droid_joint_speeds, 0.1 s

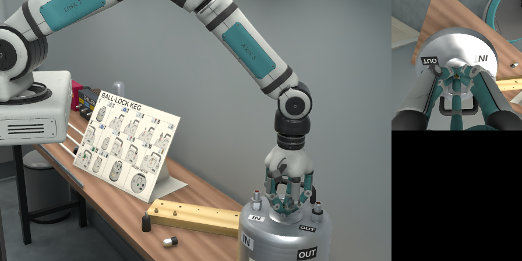R joints 17 52 85 0 43 -110, 644 -180 267, 0 0 -100, -4 100 0, 13, tips 0 -15 146, 13 -4 146, 8 12 146, -9 12 146, -14 -5 146. Torso joints 872. Base. Camera 252 -1190 859, 17 92 -36, 99 -17 2

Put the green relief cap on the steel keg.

[0.00, 0.00, 0.00, 0.00, 0.00, 0.00, 0.88, 0.000, 0.000, 0.000, 0.000, 0.000, 0.000, 0.000, 0.000, 0.000, 0.000, 0.000, 0.000, 0.000, 0.000, 0.000, 0.000, 0.000, 0.000, 0.00]
